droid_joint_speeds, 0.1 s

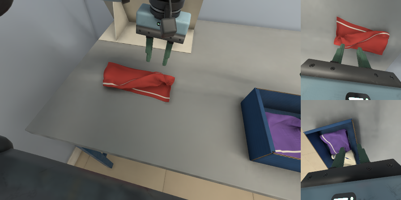R joints 143 52 -87 103 -76 103 -36, 512 -270 147, 1 1 -100, 100 0 1, 35. L joints 146 18 -99 87 107 -94 67, 543 77 111, -1 9 -100, 0 100 9, 36. Torso joints 254. Base. Head 14 55. Camera 229 17 363, 56 14 -82, 24 -97 0

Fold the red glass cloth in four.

[0.00, 0.00, 0.00, 0.00, 0.00, 0.00, -0.01, 0.68, -0.01, 0.31, 0.06, 0.17, -0.01, 0.01, -0.12, 0.67, 0.000, 0.000, 0.000, 0.00, 0.00, 0.00]
